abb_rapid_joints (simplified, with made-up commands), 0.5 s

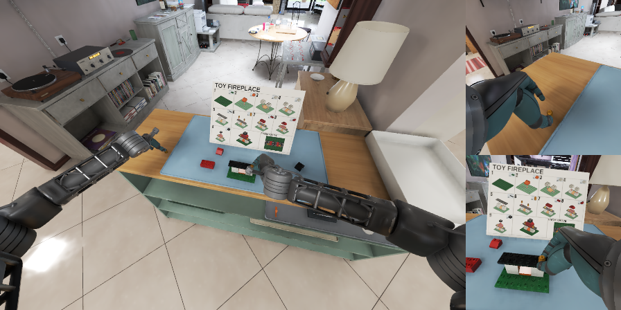R joints 88 29 -104 100 33 -55 118, 612 13 73, 20 45 -87, 97 -24 10, 0, tips 16 39 124, 16 64 126, 7 45 63, -10 43 56. L joints 53 64 -59 90 38 -62 100, 655 468 54, 37 -23 -90, -51 -86 1, 24, tips 15 -20 124, 15 -74 126, 7 -44 74, -10 -40 66. Torso joints 341. Base. Camera 234 16 620, 61 13 -78, 21 -98 0
T_ROB_R: MoveAbsJ [87.5,28.8,-103.8,100.4,33.3,-54.9,118.2], v10, fine, tool0;
T_ROB_R: g_MoveTo 0.3;
T_ROB_R: Set_thumb [16.0,39.4,124.0];
T_ROB_R: Set_index [15.6,64.4,125.7];
T_ROB_R: Set_middle [6.9,45.0,63.0];
T_ROB_R: Set_ring [-9.8,42.8,55.7];
T_ROB_L: MoveAbsJ [53.2,64.3,-58.7,89.6,37.9,-61.9,100.3], v10, fine, tool0;
T_ROB_L: g_MoveTo 24.0;
T_ROB_L: Set_thumb [15.1,-20.0,124.2];
T_ROB_L: Set_index [15.4,-73.9,125.6];
T_ROB_L: Set_middle [6.6,-43.9,74.1];
T_ROB_L: Set_ring [-9.9,-39.8,65.8];
Set_torso [341.2];
Set_base [0.0,0.0,0.0];

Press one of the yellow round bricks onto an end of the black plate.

T_ROB_R: MoveAbsJ [87.6,28.9,-103.6,100.7,33.3,-55.1,118.2], v10, fine, tool0;
T_ROB_R: g_MoveTo 0.0;
T_ROB_R: Set_thumb [17.3,54.6,118.4];
T_ROB_R: Set_index [17.8,48.8,121.0];
T_ROB_R: Set_middle [6.9,44.6,63.0];
T_ROB_R: Set_ring [-9.8,42.8,55.6];
T_ROB_L: g_MoveTo 23.8;
T_ROB_L: Set_thumb [15.3,-20.2,124.2];
T_ROB_L: Set_index [15.3,-73.3,125.6];
T_ROB_L: Set_middle [6.6,-43.9,74.9];
T_ROB_L: Set_ring [-9.8,-39.8,65.7];
Set_base [-0.2,0.0,0.0];
